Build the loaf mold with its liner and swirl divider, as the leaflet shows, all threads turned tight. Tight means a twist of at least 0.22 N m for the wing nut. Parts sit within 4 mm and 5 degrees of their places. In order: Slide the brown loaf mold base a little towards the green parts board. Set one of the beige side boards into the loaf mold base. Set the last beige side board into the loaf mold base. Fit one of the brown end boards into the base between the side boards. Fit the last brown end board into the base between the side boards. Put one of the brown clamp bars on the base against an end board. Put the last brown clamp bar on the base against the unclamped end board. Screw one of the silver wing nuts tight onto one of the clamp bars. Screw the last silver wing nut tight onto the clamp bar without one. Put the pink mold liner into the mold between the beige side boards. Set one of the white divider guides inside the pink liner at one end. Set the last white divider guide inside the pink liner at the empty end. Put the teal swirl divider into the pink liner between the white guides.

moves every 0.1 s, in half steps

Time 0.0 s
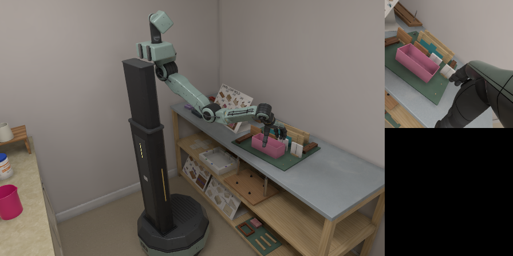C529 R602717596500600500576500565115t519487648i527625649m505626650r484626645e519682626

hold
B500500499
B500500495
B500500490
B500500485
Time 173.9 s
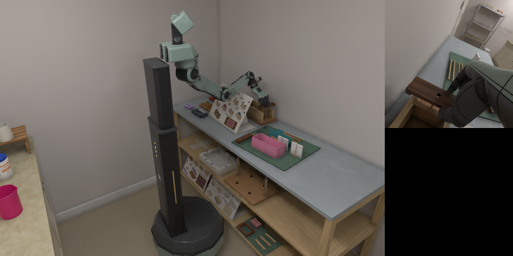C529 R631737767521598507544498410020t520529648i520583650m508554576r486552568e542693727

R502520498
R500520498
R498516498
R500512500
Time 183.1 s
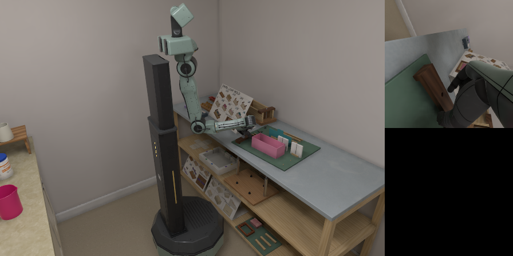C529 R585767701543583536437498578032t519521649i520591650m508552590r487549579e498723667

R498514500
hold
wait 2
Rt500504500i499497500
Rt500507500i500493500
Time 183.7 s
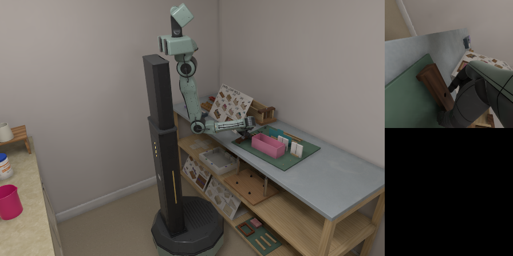C529 R585768701543583536437498578031t519521649i520591650m508552590r487548579e497723667

Rt500510500i500490500
Rt500511500i501489500
Rt500503500i500499500
Rt501504499i501494499m500500499r500500499
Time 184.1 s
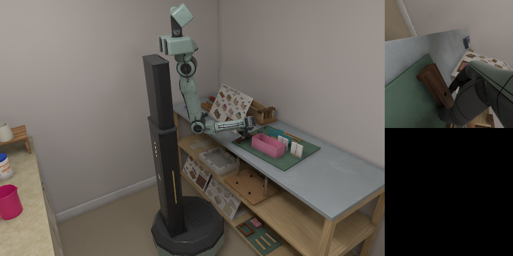C529 R585768701543583536437498578021t519528649i520585651m508552589r487549579e497723667

Rt502510497i502488496m500500496r500500496
Rt501514496i502483495
Ri502485496m500500496r500500496
Rt501517497i502485497m500500496r500500497
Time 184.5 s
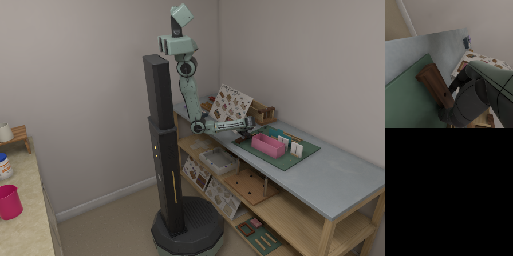C529 R585768701543583536437498578020t520528648i520582649m508552585r487549574e497723667

R500492500m500500496r500500497
R500478500m500500496r500501497
R502468500
R500466500t501516496i502483496m500500496r500501497
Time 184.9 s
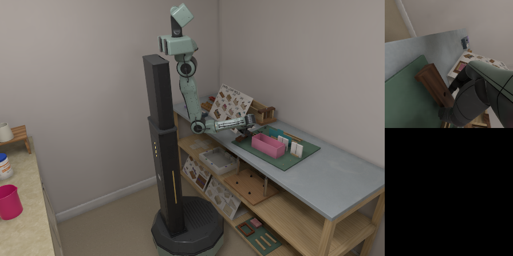C529 R585763701543583536438498578019t520529649i520583650m508552580r487550571e498723667

R500474500
R500488500m500501497r500501497
hold
hold
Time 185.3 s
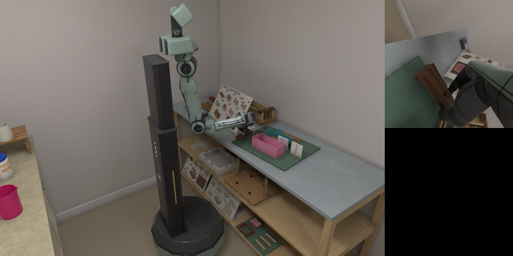C529 R585761701543583536437498578020t520529649i520582650m508553577r486551568e498723667

R498472504500502500500
R495442512500506498500
R488420529500512494500
R480406547503516490500
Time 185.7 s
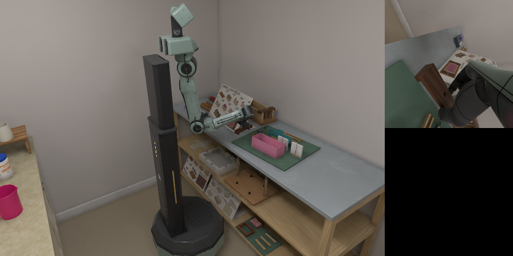C529 R583747705548581533443500582020t520529649i520582650m508553577r486551568e496724668

R477402558503518488500
R477408562503518490500
R483416561503514492500
R491424559502510496500
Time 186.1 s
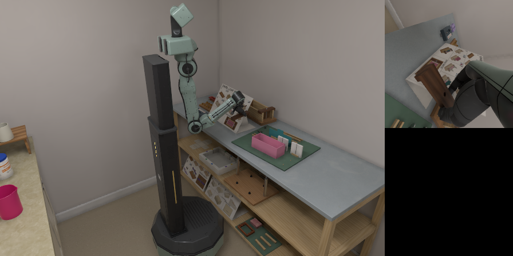C529 R579727718557578527454503589020t520529649i520582650m508553576r486551568e492724669

R495428558504506498500
R499430558504504498500
R503434558504502500500
R507436563504498502500
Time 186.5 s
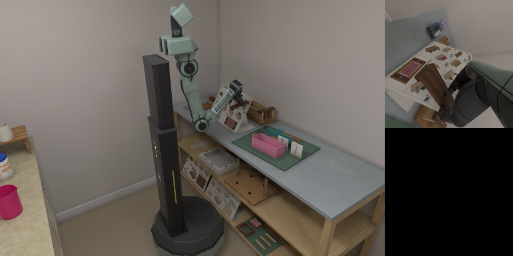C529 R579711731558577526457502590020t520529649i520582650m508553576r486551568e501723673

R513442563502498504500
R517450564502498504500
R519458562502498504500
R519464560502498504500
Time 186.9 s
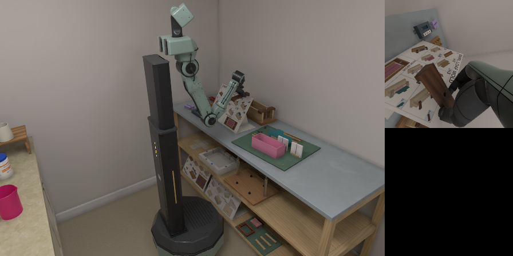C529 R583701745555579527456500590020t520529649i520582650m508553576r486551568e516719681

R519470560502500504500
R521476560
R525480566500500502500
R528482571500498504500
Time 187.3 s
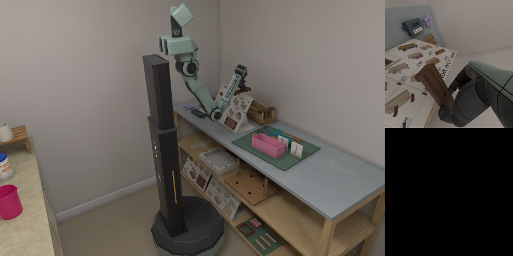C529 R588696760553581527456499590020t520529649i520582650m508553576r486551568e525713690

R532486573500498504500
R534490575500500504500
R532496577
R532500575500500502500
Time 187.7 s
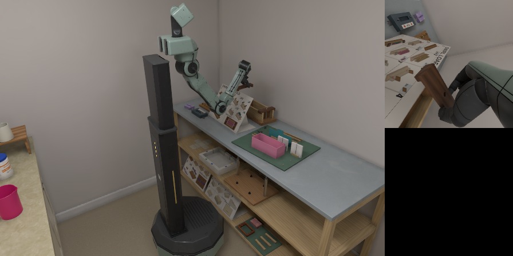C529 R596695776550583526456499590020t520529649i520582650m508553576r486551568e533706701

R530504573500500504500
R530508569
R527514562500500502500
R525516556
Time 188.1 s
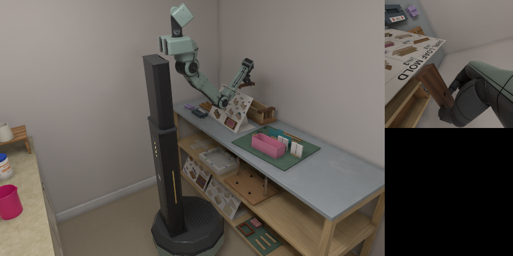C529 R602697791548585525456499590020t520529649i520582650m508553576r486551568e538699709

R523518556502498500500
R522520554502498500500
R520524554502500502500
R519530556
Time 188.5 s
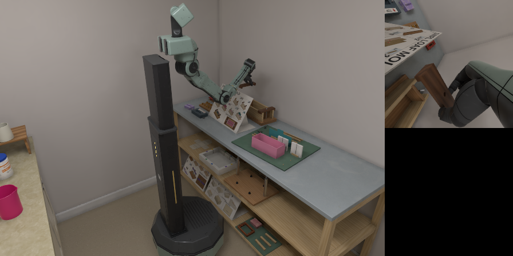C529 R607702804546585525455498589020t520529649i520582650m508553576r486551568e541694715

R521540560500500500500
R519548564
R517560568
R517568568
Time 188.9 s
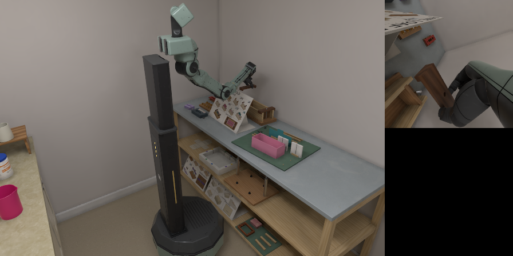C529 R611714819545586524455499589020t520529649i520582650m508553576r486551568e542687722

R511568559
R508566545
R505562533
R502556522
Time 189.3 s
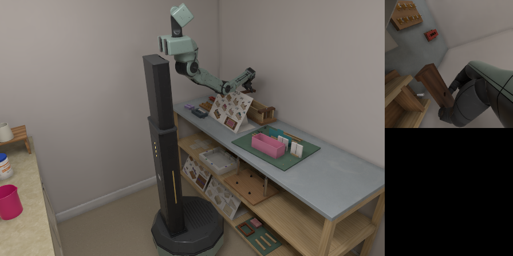C529 R613728829546586524455499589020t520529649i520582650m508553576r486551568e544681728

R501548512
R502538504502500498500
R502524500502500498500
hold
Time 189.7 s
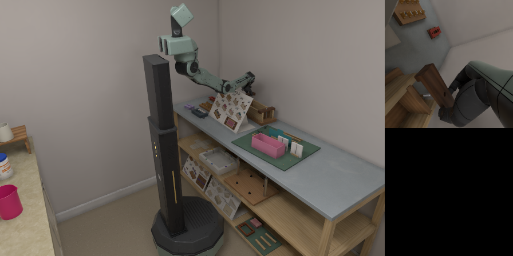C529 R613735830546585525455498589020t520529649i520582650m508553576r486551568e544679729

R500500498
hold
hold
hold
R500508498
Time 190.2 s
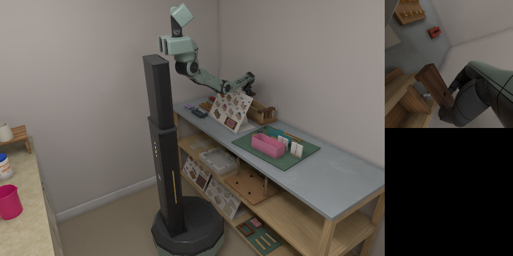C529 R613735830546585525455498589020t520529649i520582650m508553576r486551568e544680729

R500518498500500502500
R500522498
R502522498
R500520500
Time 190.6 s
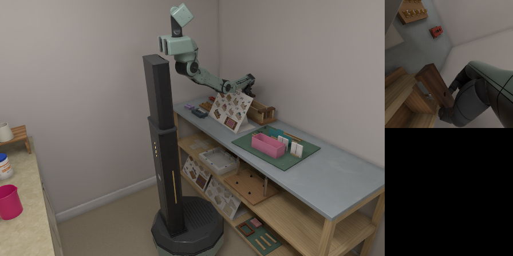C529 R613739830546585525455498589020t520529649i520582650m508553576r486551568e545679729

R500514500502500500500
R500512500
R500512498
hold
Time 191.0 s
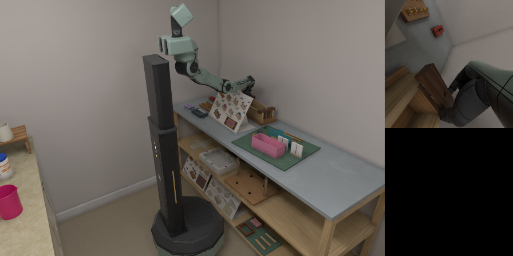C529 R613743830546585526455497589020t520529649i520582650m508553576r486551568e545678729

R500500500
hold
hold
R500508500
R500514500
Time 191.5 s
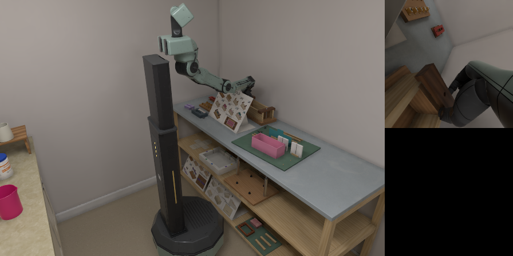C529 R613743830546585526455497589020t520529649i520582650m508553576r486551568e545678729

R500514500
R500512500
R500510500
R500508500
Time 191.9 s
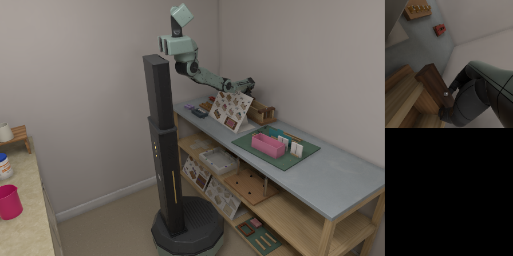C529 R613746830546585526455497589020t519529649i520582650m508553576r486551568e546676730

hold
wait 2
R500504500t500508498i501492498r500501500
Rt501500500i500500501r500500499
Rt500499500i500501500r500499500
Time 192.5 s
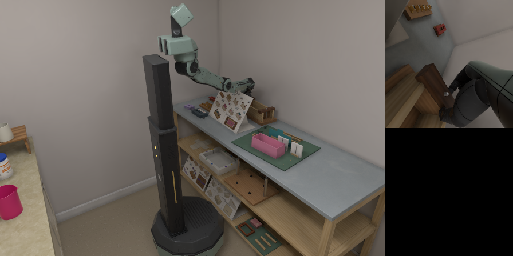C529 R613747830546585526455497589021t519528648i520583650m508553576r486551567e546676730

Rr500499500
Rt500499500i500500499
Ri500501500
Rt501495500i500505500m500500501r500500501
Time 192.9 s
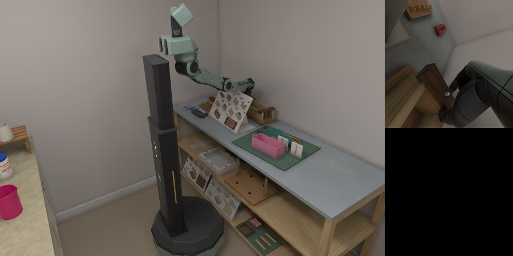C529 R613747830546585526455497589024t519527648i520585650m508553577r487550567e546676730

Rt501493500i500507500m500499506r500499506
Rt501495500i500505500m500500507r500498507
Rt500498500m500500507r500498507
Rm500500507r500500506
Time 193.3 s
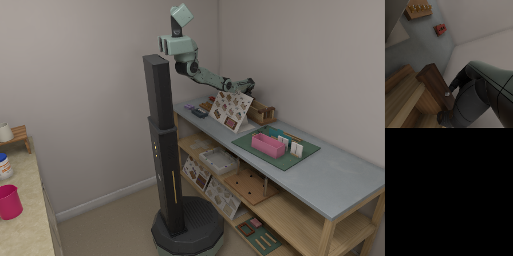C529 R613747830546585526455497589032t519521648i520591650m508553585r487548575e546675730

Rr500500505
Rm500500504
hold
hold
R500476500
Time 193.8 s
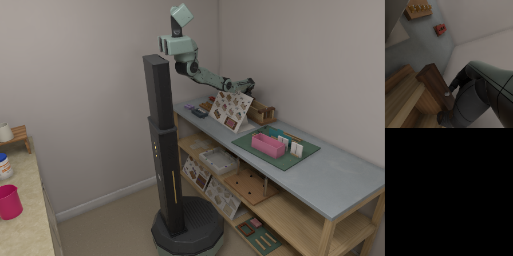C529 R613747830546585526455497589032t519521648i520591650m508553590r487548579e546675730

R500454498t500502500i500498500
R505448484498498502500t500505500i500495500
R512454471498496506500t500508500i500491500
R522468458497496508500t500510500i501490500
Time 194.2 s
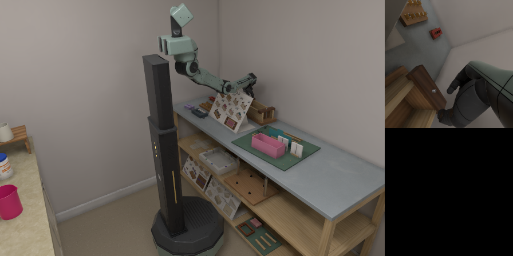C529 R615735826543586526454497589023t519527649i520584650m508553590r487548579e546679727

R524484448497496508500t500510500i501489500
R525490440497494508500t500510500i501494500
R521492440497494508500t500503500i500495500
R519492437495496508500t500503500i500497500
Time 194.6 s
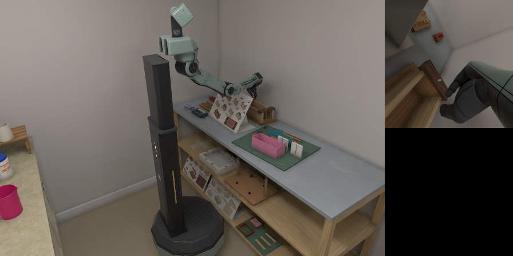C529 R620733812538589526451496587009t520536649i521576650m508553590r487548579e550681721

R517494437495496508500t500500499i500497499
R517496437495496508500t500507498i501492498m500500498r500501498
R515498437495496508500t500502500i500499500m499500500r500500501
R515496437495498508500t500502500i500498500m500500499r500501500
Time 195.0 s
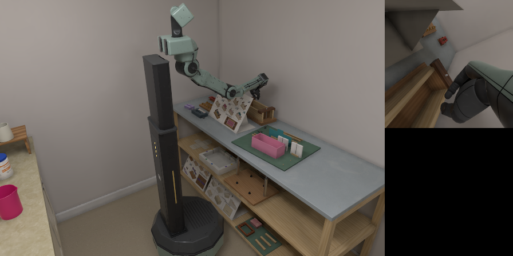C529 R623732798532592524448495585003t520540648i521571649m508553589r487548579e552684714

R513496439497498508500t501507498i501493498m500500497r500500497
R513498441498496506500t500498501i500502501m500500501r500500501
R513500439496496506500t499497501i499505501r500499502
R513500439495498508500t499495502m500500502r500500502
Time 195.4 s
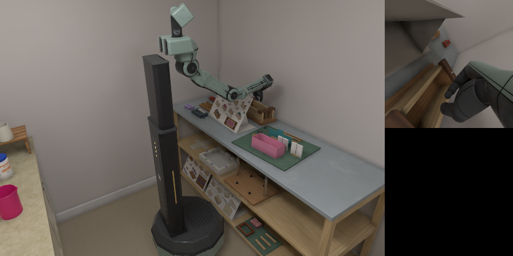C529 R625732785527593523447495584004t519539648i521572650m508553590r487548580e555685708

R513502435495498508500
R516502423495496508500
R517502411495496508500
R518504399495496510500
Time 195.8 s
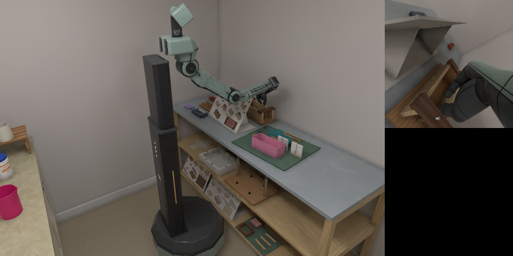C529 R628733766521595521445494583006t519538649i521574650m508553590r487549580e558686700

R519508389493494511500
R519510393493494511500
R518514405493496509500
R511518435495498508500
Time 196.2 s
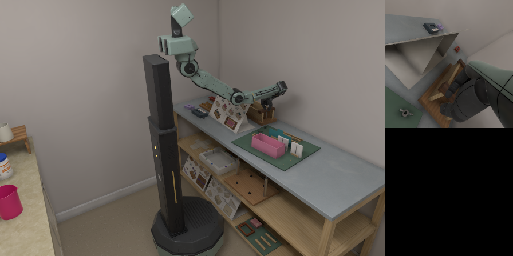C529 R632735744514597518442493581006t519538649i521574650m508553590r487549580e563685690

R505522464
R501514486
R500504496
R500500500498500500500
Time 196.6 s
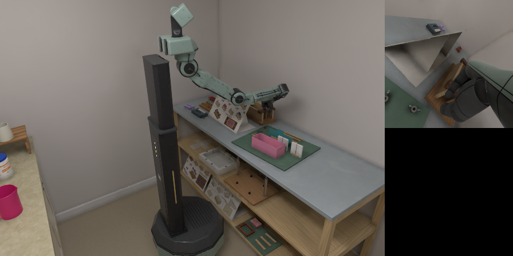C529 R632738741512598518442493581006t519538649i521574650m508553590r487549580e564684688

hold
hold
R500508500e502506500
R500524500e502522500
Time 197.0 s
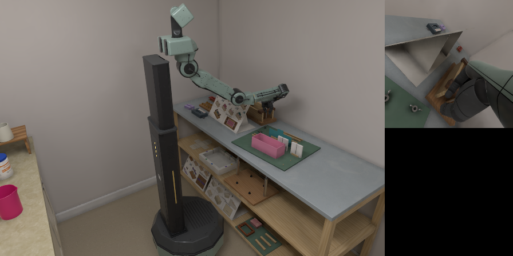C529 R632739741512598517442493581006t519538649i521574650m508553590r487549580e564684688

R500540500e500536500
R500550500e500540500
R500546500e502538500
R500538500e502536500
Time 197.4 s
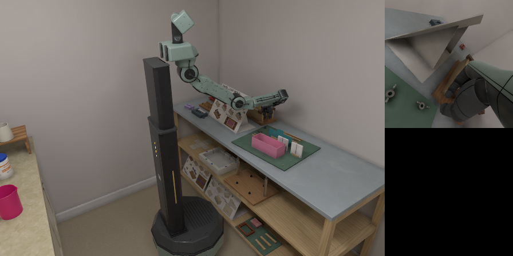C529 R632750741512598517442493581006t519538649i521574650m508553590r487549580e564692688

R500534500e502536500
R500534500e500536500
R500534500e500536500
R500526500e500536500
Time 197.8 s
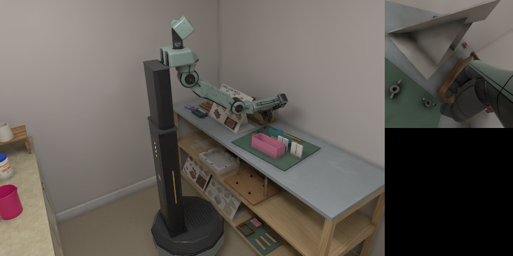C529 R632757741512598517442493581006t519538649i521574650m508553590r487549580e564700688

Re502526500
hold
hold
hold
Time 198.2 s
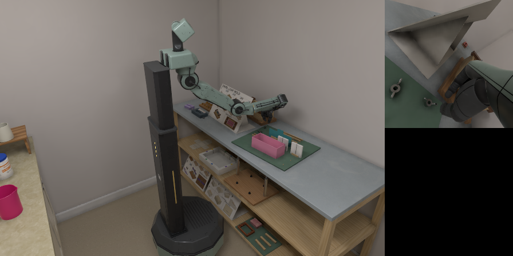C529 R632758741512598517442493581006t519538649i521574650m508553590r487549580e564704688

hold
R500512500
R498524500
R498534500
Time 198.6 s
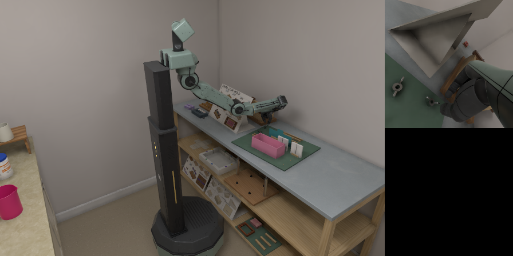C529 R632761741512598517442493581006t519538649i521574650m508553589r487549580e564704688

R500538500
R500534500
R500526500
hold
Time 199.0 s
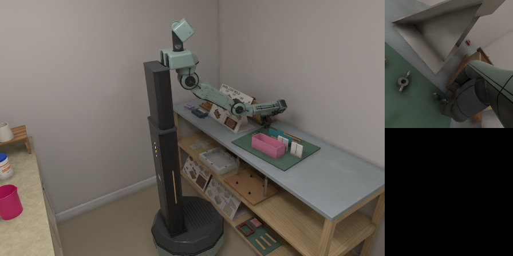C529 R632768741512598517442493581006t519538649i521574650m508553590r487549580e564703688

R500502500
R500500500
hold
Rt500503500i500499500
Rt500507500i500496501
Ri500496500
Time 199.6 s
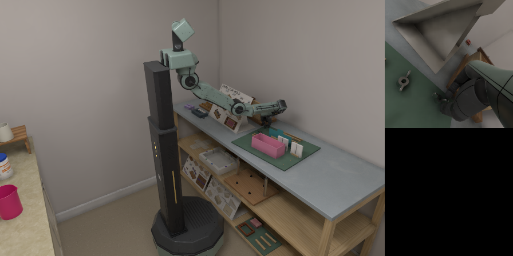C529 R632768741512598517442493581003t519541649i521573650m508553589r487549580e564703688

Rt500506500i501494500
Rt500506500i501493500
Rt500505500
Rt501503499i501496499
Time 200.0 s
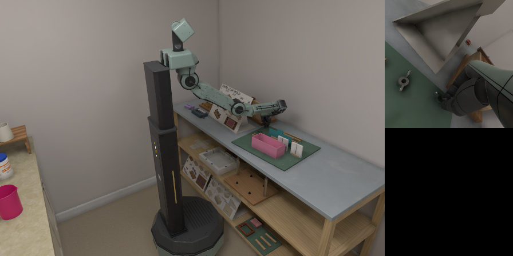C529 R632768741512598517442493581000t519547650i522567651m508553589r487549580e564703688

Rt501508496i501491496m500500498r500500498
R500498500t501514494i502486494m500500496r500500496
R500486500t502516494i503485494
R500472500t502515495m500500496r500500496
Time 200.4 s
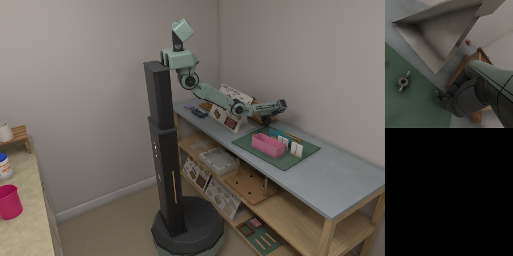C529 R632767741512598517442493581000t519548648i522565650m508553586r487549576e564703688

R500466500m500500496r500500497
R500468500m500500496r500500497
R500482500m500500496r500501497
hold
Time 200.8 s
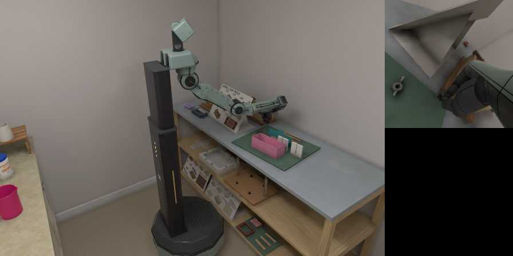C529 R632761741513598517442493581000t520549648i523565650m508553581r487549572e563704688

Rm500500496r500501497
hold
R500494500t502514495m500501497r500501497
R500474500500502500500
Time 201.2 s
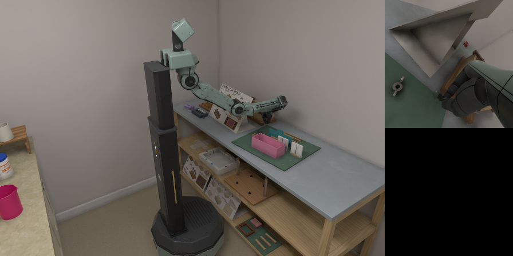C529 R632760741512598517442493581000t520549648i523565650m508553577r487550569e563704688

R500452504500508500500
R501438510502522500500
R503432516502536500500
R502440520502546502500
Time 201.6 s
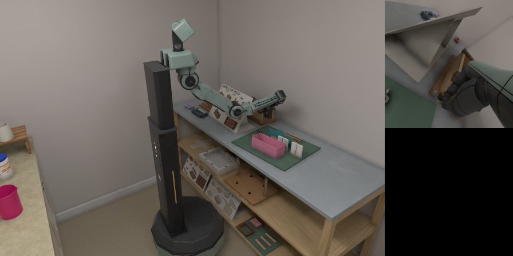C529 R633747743515598515456493589000t520549648i523565650m508554576r487551568e560708688

R502454524504550502500
R504464524504550500500
R504470524504550498500
R504472524504550498500
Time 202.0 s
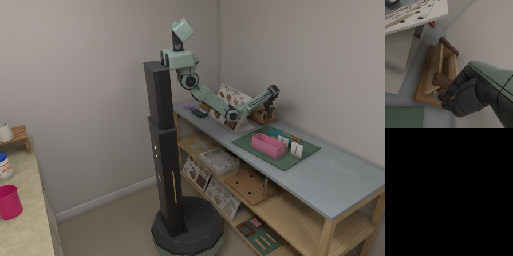C529 R634739748520597511493490599000t520549648i523565650m508554576r487551568e553716689

R504472522502550498500
R504474524502550498500
R504478524502550498500
R504480524502548496500
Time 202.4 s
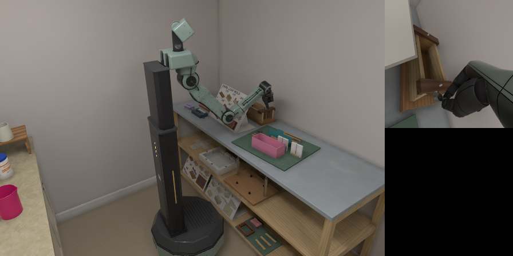C529 R635733753523597504531489594000t520549648i523565650m508554576r487551568e546720693

R506480525502548496500
R506484525500550496500
R506486525500550496500
R506486527500550496500
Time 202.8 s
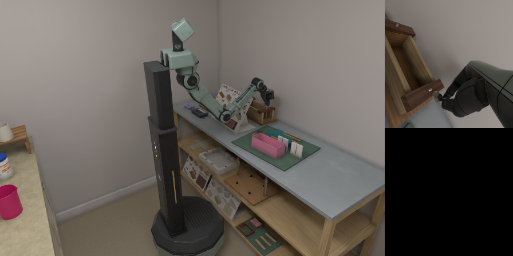C529 R636729758525597496564486576000t520549648i523565650m508554576r487551568e541721699

R506488527500550496500
R506494525500550496500
R506500525498550496500
R506518523498544498500
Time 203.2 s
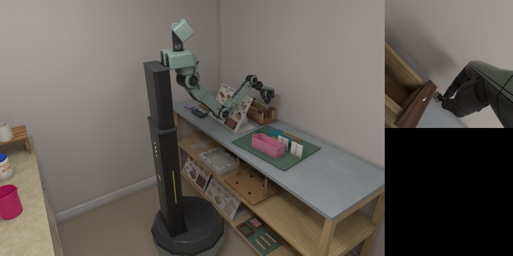C529 R638727763524596488587484546000t520549648i523565650m508554576r487551568e539719708

R506534521498538498500
R503540512498522498500
R500532504498508498500t503514495r500501500
R500520500
